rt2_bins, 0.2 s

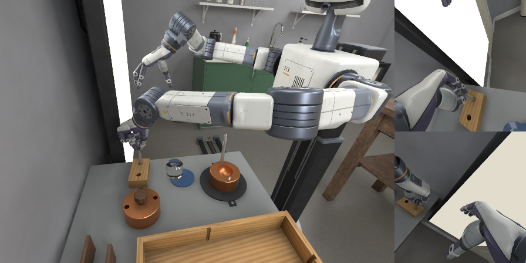R 636 -104 272, 0 0 -100, 100 0 0, 96, tips 15 -12 123, 21 106 124, 4 106 125, -13 107 122, -28 104 102. L 703 58 116, 0 0 -100, -64 77 0, 2, tips 15 -38 124, 25 -55 125, 6 -55 125, -9 -40 59, -20 -39 55. Camera 655 618 529, -22 -81 -54, -97 22 7

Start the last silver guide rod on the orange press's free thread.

0 128 128 128 128 128 128 0 128 128 128 128 128 128 128 128 128 128 128 128 128 128 128 128 128 128 128 128 128 255 128 128 128 128 128 128 128 128 128 128 128 128 128 128 128
